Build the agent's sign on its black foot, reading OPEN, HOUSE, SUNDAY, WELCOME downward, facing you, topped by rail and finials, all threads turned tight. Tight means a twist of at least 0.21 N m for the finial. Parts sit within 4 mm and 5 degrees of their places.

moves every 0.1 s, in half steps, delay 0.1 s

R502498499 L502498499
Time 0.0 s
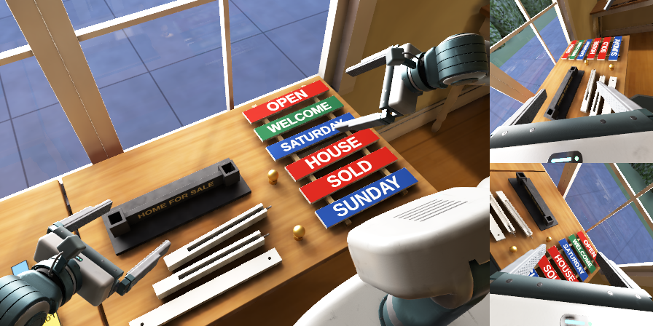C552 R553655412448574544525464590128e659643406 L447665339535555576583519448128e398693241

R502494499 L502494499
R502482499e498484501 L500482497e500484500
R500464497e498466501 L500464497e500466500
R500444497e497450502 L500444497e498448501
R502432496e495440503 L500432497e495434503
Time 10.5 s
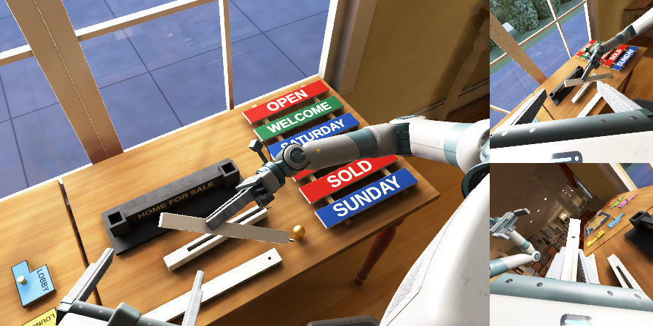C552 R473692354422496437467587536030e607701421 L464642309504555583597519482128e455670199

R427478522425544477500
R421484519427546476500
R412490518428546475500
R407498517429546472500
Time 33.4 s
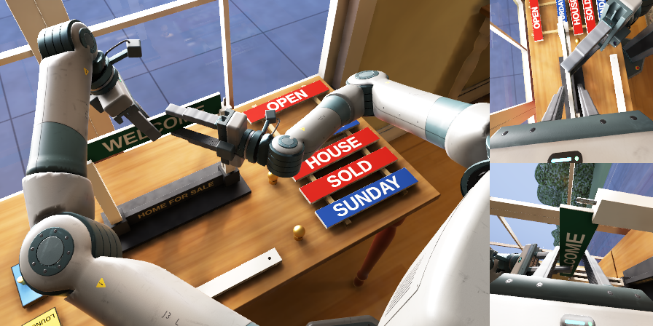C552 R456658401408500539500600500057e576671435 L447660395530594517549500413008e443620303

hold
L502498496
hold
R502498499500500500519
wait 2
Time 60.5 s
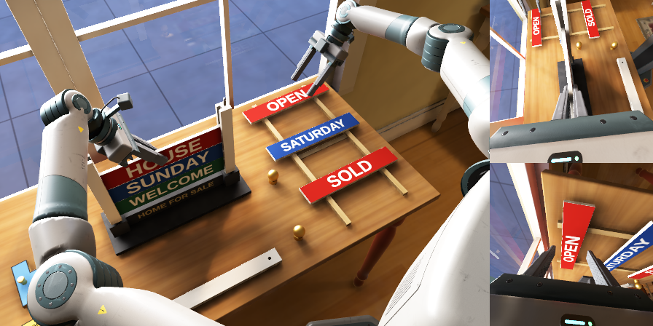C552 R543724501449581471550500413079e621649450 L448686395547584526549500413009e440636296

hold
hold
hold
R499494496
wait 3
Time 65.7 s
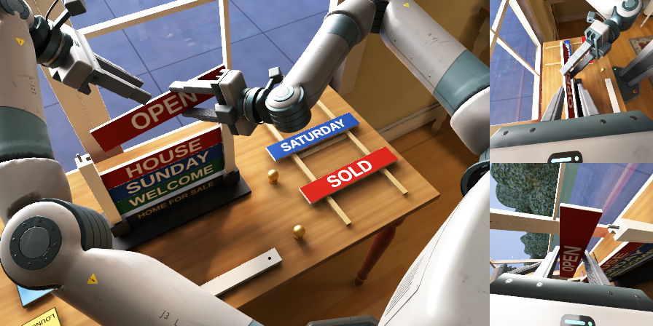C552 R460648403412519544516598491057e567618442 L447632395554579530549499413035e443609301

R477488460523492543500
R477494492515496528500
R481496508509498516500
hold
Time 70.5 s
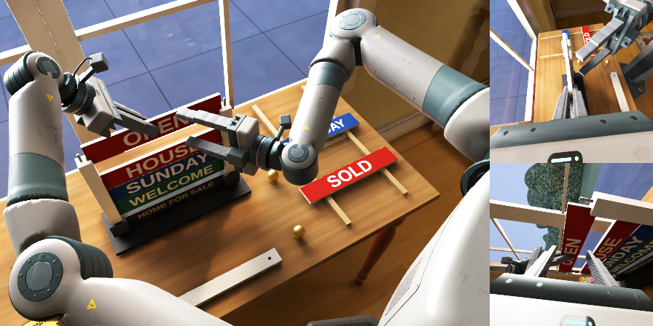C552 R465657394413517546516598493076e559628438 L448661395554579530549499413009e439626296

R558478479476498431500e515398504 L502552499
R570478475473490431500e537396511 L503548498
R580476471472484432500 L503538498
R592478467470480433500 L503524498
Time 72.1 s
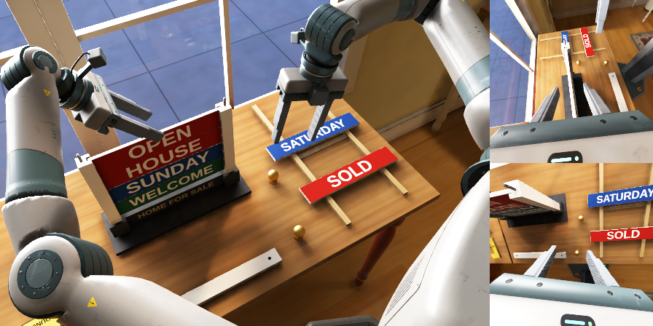C552 R526674399487599491593516532076e605621452 L449652393555579528546500411071e439620296

R523636589512458486500 L535530404
R513634588514462488500 L532592397
R508630587515466490500 L530624396502500496500e465588378
R506610574511470492500 L531636398501496494500e475592374
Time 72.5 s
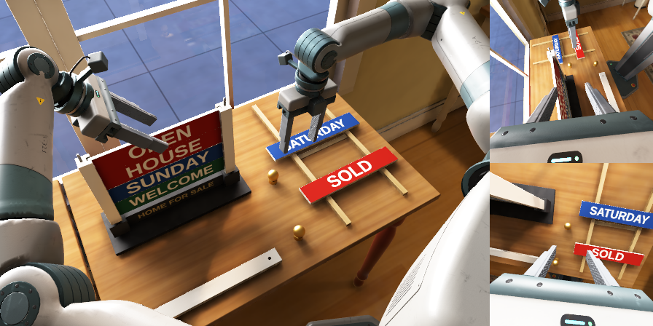C552 R530698415497600495583505556076e610630452 L455658378556579526541501409071e433628279

R507586559511478495500 L536638399
R505552535508486497500 L539640399499496496500
R503526518 L539638399500496497500
L539638399500496497500
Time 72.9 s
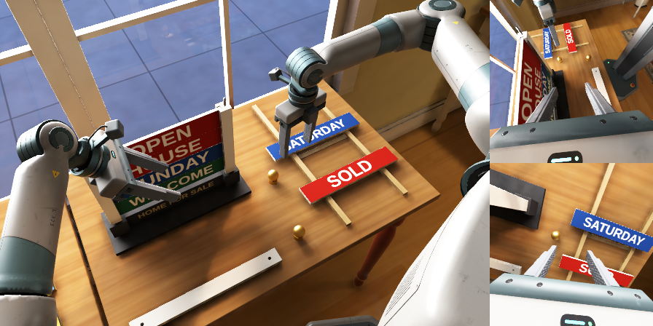C552 R531709422500600499577500563076e610635452 L459677364556578528543501410071e431642260

L540636401500496497500
L543636401500496497500
L543636401499496498500
L543634404499496498500
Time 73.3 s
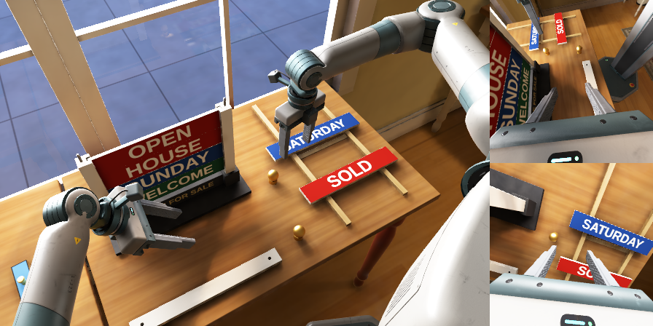C552 R531709423500600500577500564076e610635452 L466702347557577530546501411071e434654242

L542628407e528548412
L534608420499498498500e524534427
L528584436
L518552460500498500500
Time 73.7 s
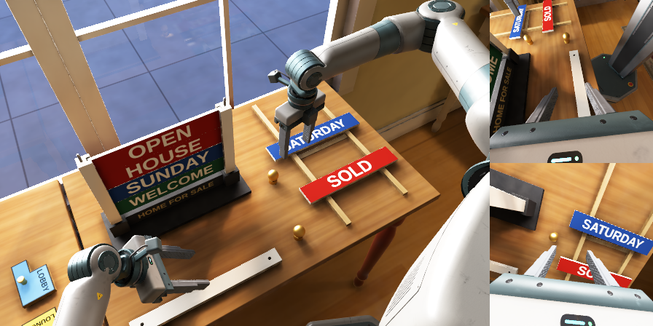C552 R531709422500600500577500564076e610635452 L471719335557577530547500412071e438660229

hold
hold
hold
hold
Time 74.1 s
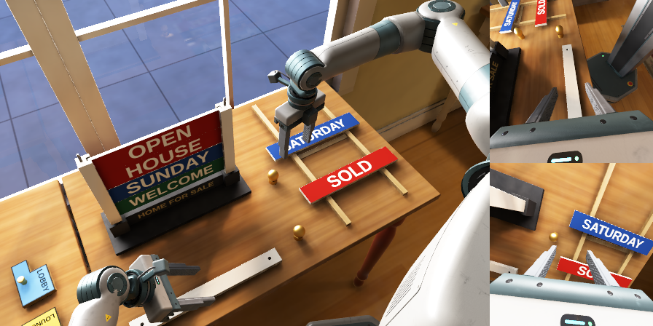C552 R531709423500600500577500564076e610635452 L473724332556577531548500412071e439661226

hold
R486514490 L506512501
R469532480500500500488 L511526505
R447556466 L515542507
R432572459 L516548508
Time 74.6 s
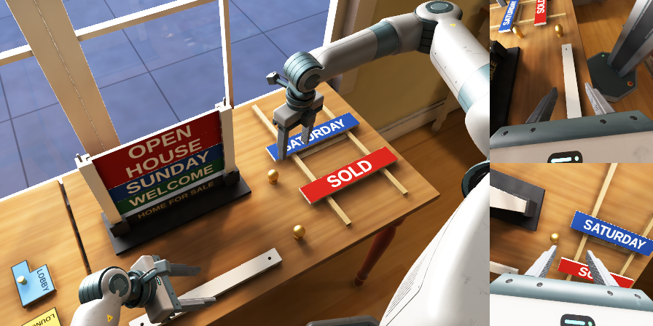C552 R528712421500600500577500564064e605638452 L474726332556577531548500412071e440663227

R434570461 L516548508
R444558466 L516542506
R465534478 L512528504
L510514503500500500460
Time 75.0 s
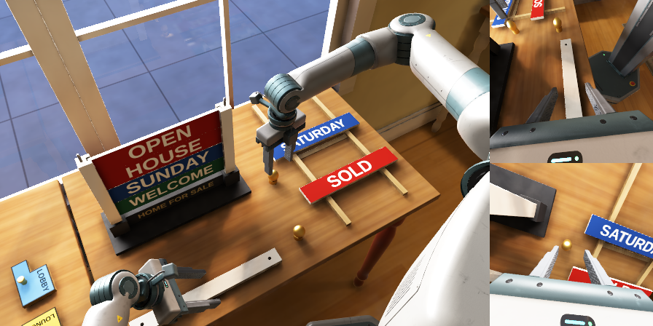C552 R518723415501600500577500564064e594644449 L476734333557577531548500412071e441667229

L506504501500500500460
L503500500500500500460
L502498499500500500460
hold
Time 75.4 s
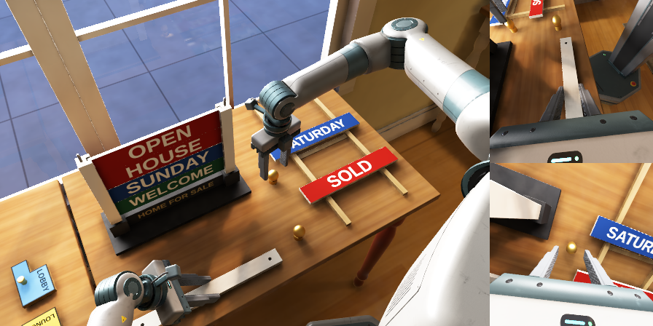C552 R516724414500600500577500564064e593644449 L477735333557577530548499412037e441667229

hold
L500494500
L500470500
L497440502
L483402507
L469374515
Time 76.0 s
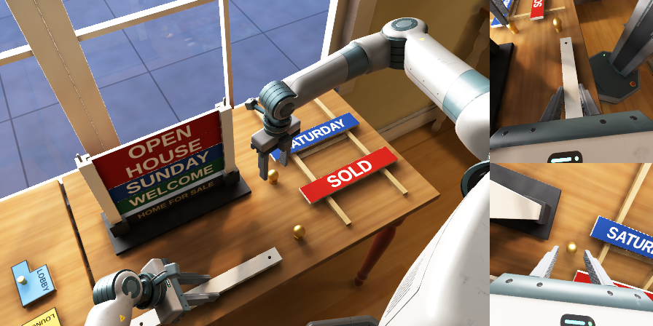C552 R516724414500600500577500564064e593644449 L476730334557577531548500412037e440664229

L456354524
R502500499 L451344532e471432535
L453340541e470428548
L458338552
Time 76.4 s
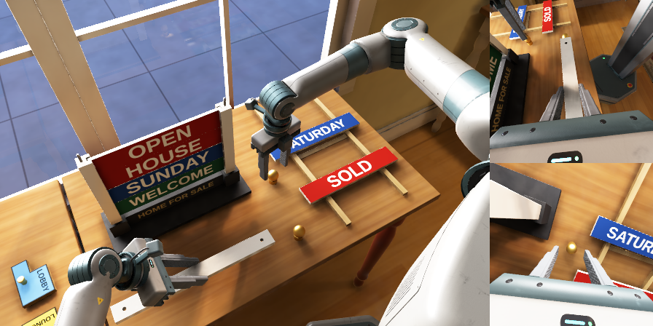C552 R516724414500600500577500564064e593644449 L469708338557577531548500412037e435654233

L463340562
L470342572
L473348583
L475354593
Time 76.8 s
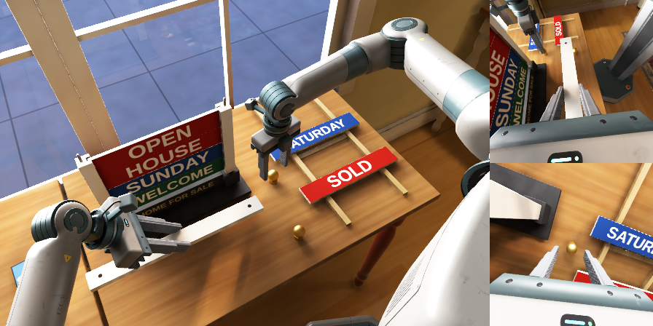C552 R516724414500600500577500564064e593644449 L462680349557577530548499412037e432643245

L476364605
L474374616
L473388629501498502500e511424644
L470402638
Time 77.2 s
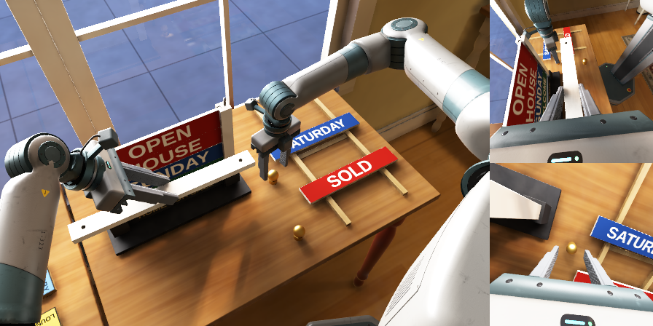C552 R516725414500600500577500564064e593644449 L458662364557576530547499412037e431633266

L466420646
L465440645
L469468619
L478494587501498502500
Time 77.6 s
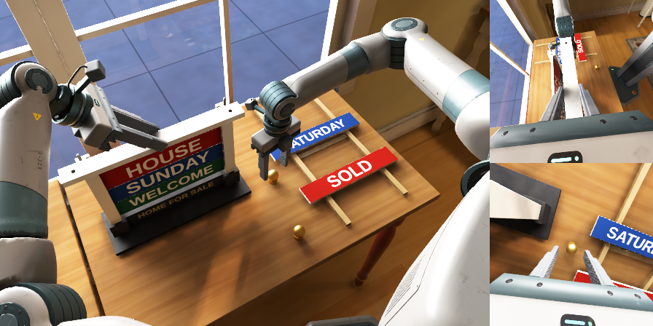C552 R517725415500600500577500564064e593644449 L453650387557576530548499412037e437622291

L487506548
L492508520
hold
hold
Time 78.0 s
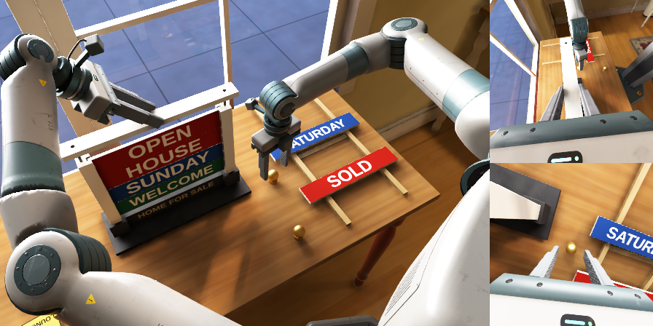C552 R517725415500600500577500564064e593644449 L450650396556577531548500412037e440621297

hold
hold
L503508498
L503516500502498499500
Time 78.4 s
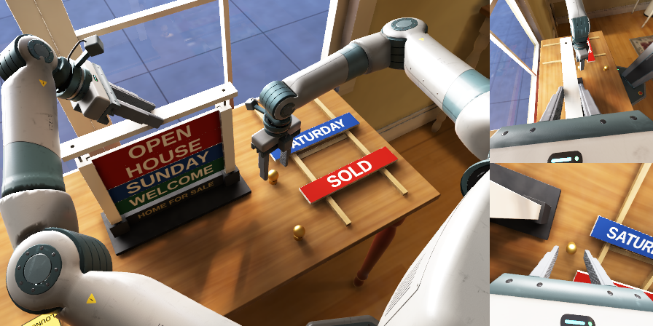C552 R517725415500600500577500564064e593644449 L450651396556577531549500413037e440621298

L502522499
L502524499
L500522497
L502520496
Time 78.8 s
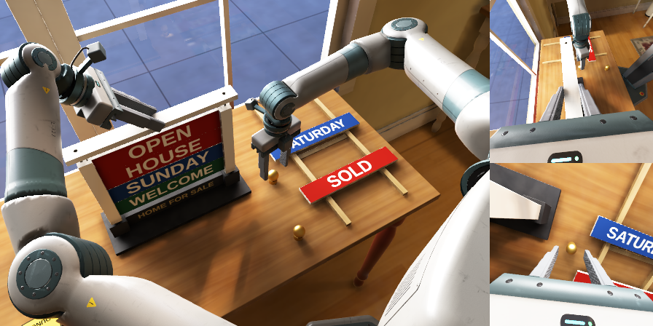C552 R517725415500600500577500564064e593644449 L450655397556576532549500413037e440624297

L502514496
hold
hold
hold
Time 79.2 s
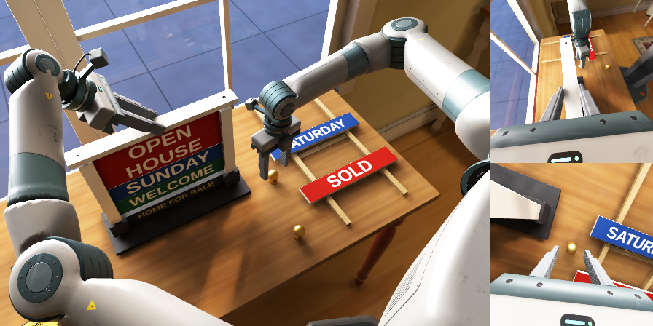C552 R517725415500600500577500564064e593644449 L450657397556576532549500413037e439625296

hold
R502520499 L500504497
R500544500 L500510497
R500562500e493528493 L500514497
R500564500 L502514499
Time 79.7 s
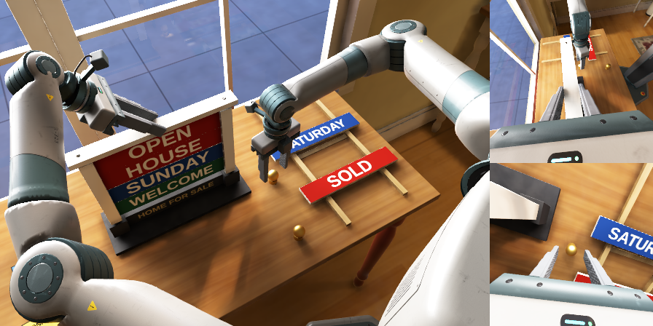C552 R516731415500600500577500564064e593647449 L450659397556576532549500413037e439626296

R500546500 L503510498
R502524499501500502460 L502504496500500500525
R500508497501500502460 L502502496
R500500497501500502460
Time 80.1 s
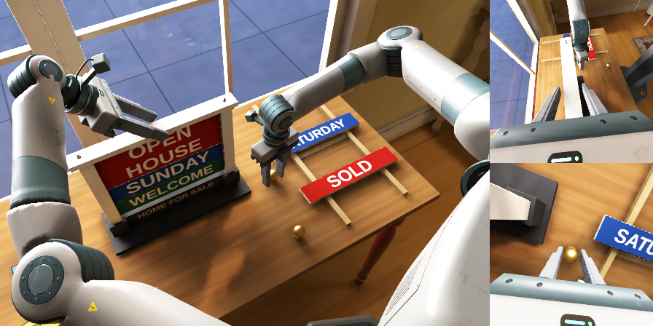C552 R516736415500600500577500564031e593650448 L450660397556576532549500413062e439627296

R500500497500500500490
R500500497500500500490
R500500497500500500490
R500494497 L503494498
R500472497 L505472497
R505446497502496503500 L513450491498498501500
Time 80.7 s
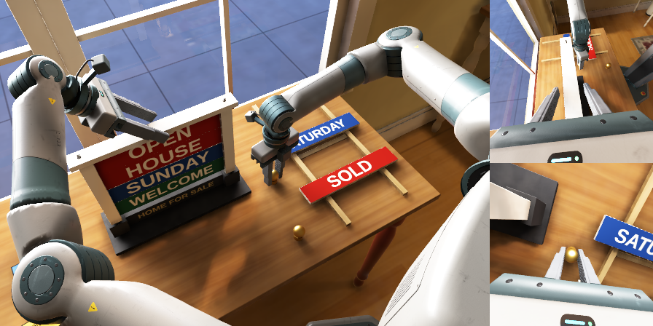C552 R516736415500600500577500564030e593649448 L450660397556576532549500413062e439627296

R516434491510480510500 L538438474492490506500
R531438485517462520500 L568444450485480510503
R539436480522440528500 L595460431479472515500
R543424477523422533500 L614478415477466516500
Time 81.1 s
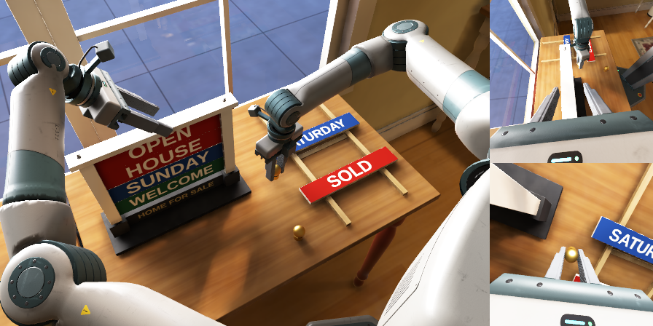C552 R519727414493600505568501573030e599644450 L456651393552580531555497416065e437621289

R530398477516414530500 L624498405475464517500
R509370479509414523500 L626516402475464517500e486456442
R487350485500424510500 L625536403474464516500
R471340493493438500500 L621552405476466514500
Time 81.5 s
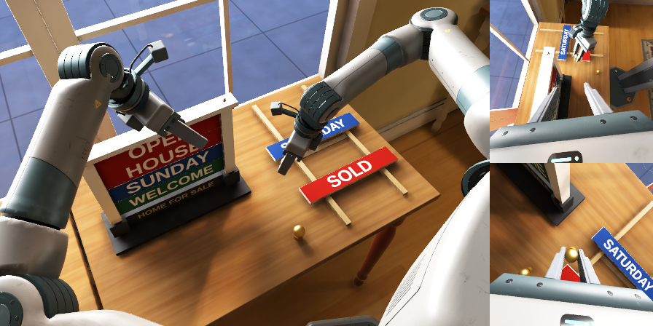C552 R523710411474596506529502596030e612635452 L475651379537588529570494429065e434614278

R460336499488454489500e470406502 L616572411476466514500e498484490
R453334503484468484500e446408499 L612588419476468514500e507490520
R452334504483486480500e424408492 L608602431478470513500e513498542
R449336507484502474500e408410487 L603612445478472513500
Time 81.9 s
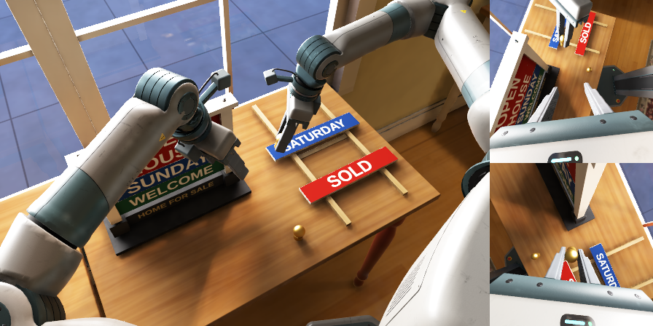C552 R517685411479598494505507600030e606620452 L494662366524594523583492445065e434611280

R441342507488520472500e389410478 L597622461480472514500
R427350507494532470500e374408466 L592630474480474514500
R405370508504542475500e360410454 L586636491482474513500
R388392508515548480500e351414441 L582638501484474511500
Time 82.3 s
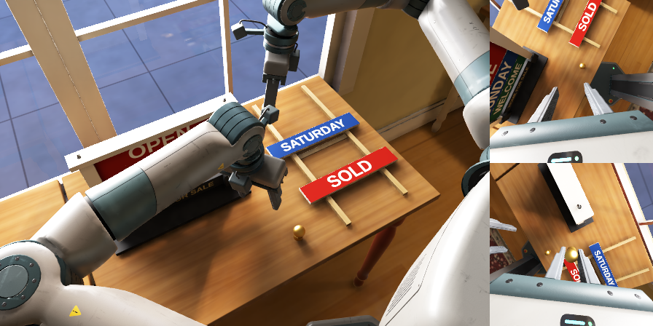C552 R505659413495599489520512597030e588606448 L511685360512598514592494461065e439615295

R394430506520544486500e372434443 L580638513484476511500
R416466505519534492500e401458452 L577638522485476510500
R449492504513522498500 L573634532485478510500
R477502502507512500500 L571630538488480511500
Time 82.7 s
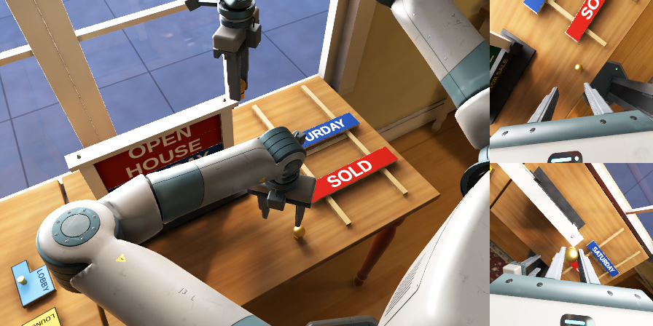C552 R491650414500600498538502592030e571597440 L521705363506600507596496472065e450627314

R493500500 L562612537490484510500
L550590529493486507500
L530558518
hold
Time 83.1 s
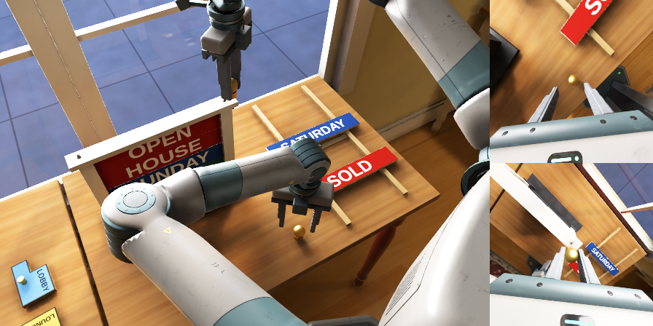C552 R489651415500600499542501591030e570597440 L530722369501600500598499481065e460638325

hold
L502502499500500500500
hold
hold
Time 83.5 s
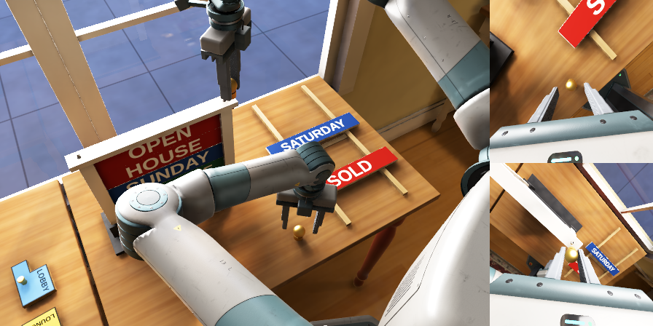C552 R489651415500600500542500591030e570597440 L531725369500600500598500482065e461639326

L502520499
L502544499
L502560499
L502562499500500500500
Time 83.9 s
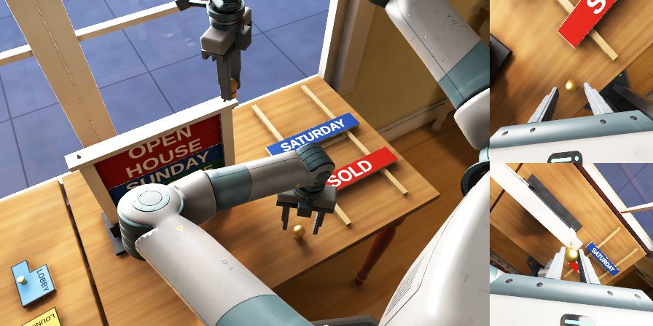C552 R489651415500600500542500591030e570597440 L532729370500600500598500482065e462643326

L502546499
L502526499500500500460
L499508498501500502460
L500502497501500502460
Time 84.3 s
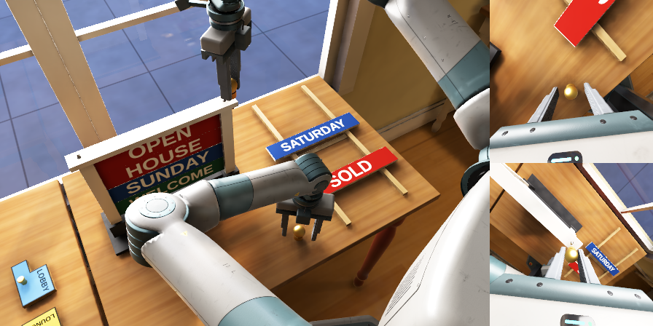C552 R489651415500600500542500591030e570597440 L532736370500600500598500482041e463647326

L500498497500500500470
hold
hold
L499494498
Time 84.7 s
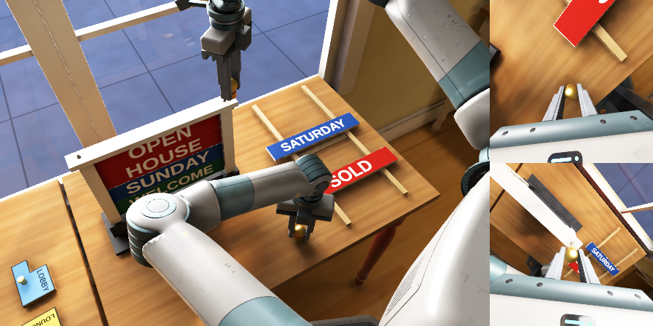C552 R489651415500600500542500591030e570597440 L532736370500600500598500482030e463647326

L498470497500498500500
L495440493501494502500
L479406483501476502500
L457380474500454500500e453424465
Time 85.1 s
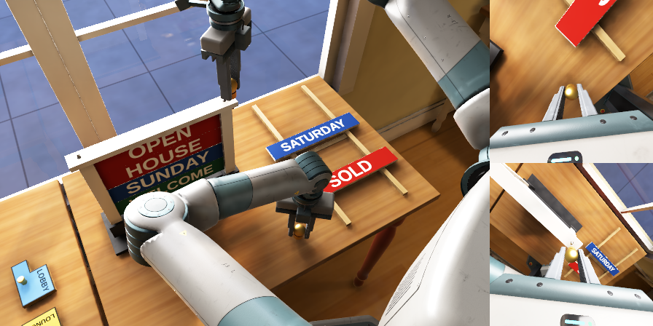C552 R489651415500600500542501591030e570597440 L531731370500600500599500484030e461642325

L434368461500432500500
L417362455500416500500
L405364455500406500500
R500498497 L397366458497402500500
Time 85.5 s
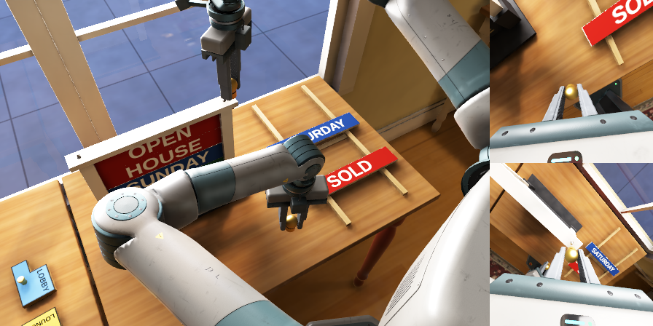C552 R489651415500600500542500591030e570597440 L521711364500600500598500520030e451629315

L389370463497402500500
L385372468498402501500e446412399
L378378476498402501500
L374382484500402500500
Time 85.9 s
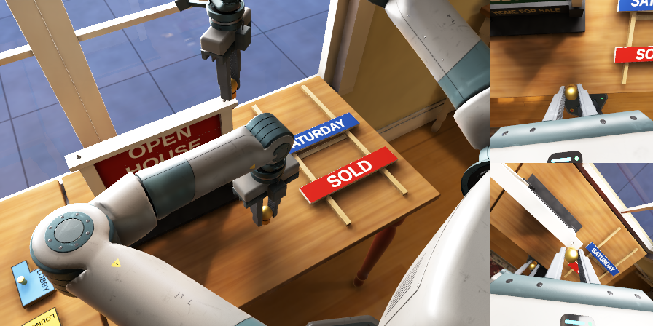C552 R489651415500600500542500591030e570597440 L503690359500600500573500568030e441616299

L367388491500402500500
L364394498500402500500
L357402505498402501500
L354408512500400503500
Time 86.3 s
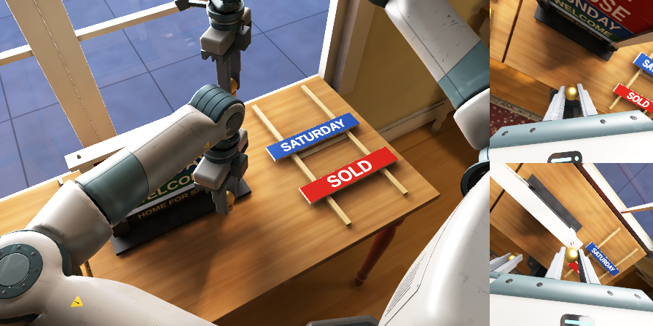C552 R489651415500600500542500591030e570597440 L479671358501600500521500598030e437606285

L351416521500400503500
L349424528501402502500
L346432535501402502500
L343440542500402503500
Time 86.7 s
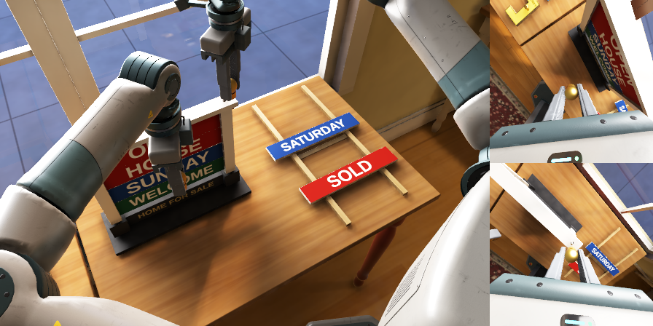C552 R489651415500600500542500591030e570597440 L458660362501600500474501596030e437600280

L344448549500402503500
L344454553500402503500
L351462556501406504500
L360468554501412504500
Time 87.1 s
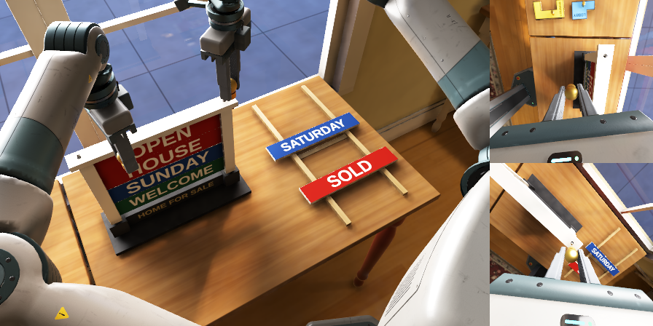C552 R489651415500600500542500591030e570597440 L433652370502600499428502569030e440596287

L384484547501428504500
L415502535501446504500
L447514522501466504500
hold
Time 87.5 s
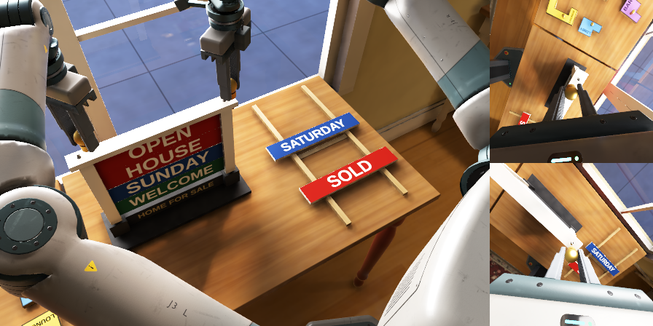C552 R489651415500600500542500591030e570597440 L415650377501600500407501536030e445597298

hold
L499500498
hold
hold
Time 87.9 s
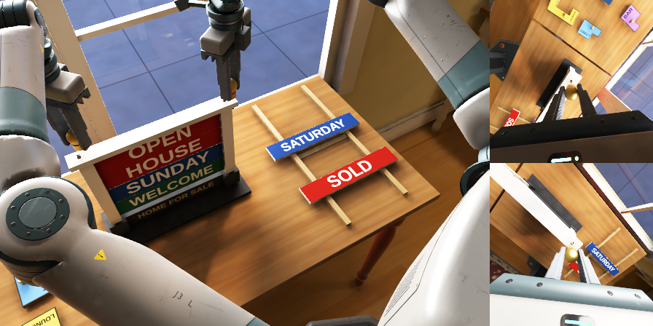C552 R489651415500600500542500591030e570597440 L413651378500600500405500532030e445597299

R494500502 L495504486
R488504504 L491508477
R482506505 L490512475
R481506504502500499500 L493514483
R485510503 L499516491
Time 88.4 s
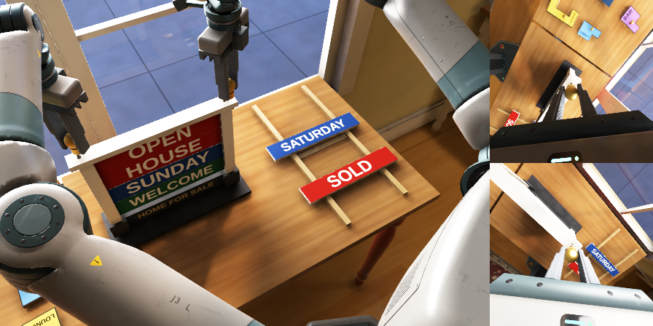C552 R487652416500600500542500591030e568597439 L412653375500600500405500532030e443598296

R494512502 L502516496
R498516501 L503512498
R502516499
hold
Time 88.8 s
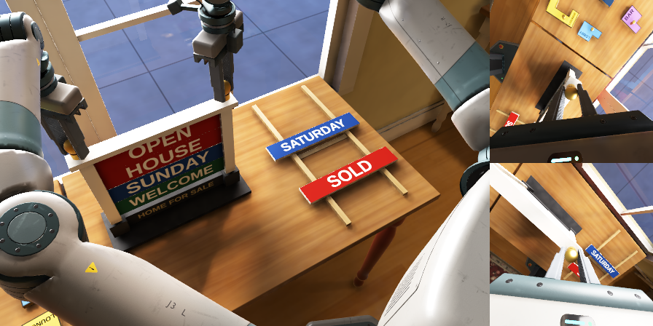C552 R485654416501600500542500591030e567599439 L411655375500600500405500532030e443599296

R500504497501508502500 L503498498499508498500
R502500499501548502500 L503498498499546498500
R502500499500594500500e499488496 L503498498499590498500
R502500499500632500500 L503498498499626498500
